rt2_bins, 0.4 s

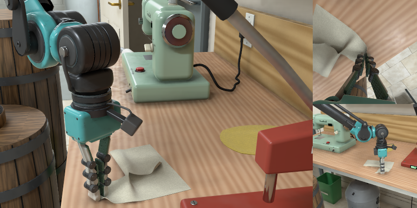R 724 334 19, 0 0 -100, 59 -81 0, 4. Camera 1287 344 392, -92 16 -36, 17 99 0

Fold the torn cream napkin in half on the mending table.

0 128 127 127 128 128 124 255
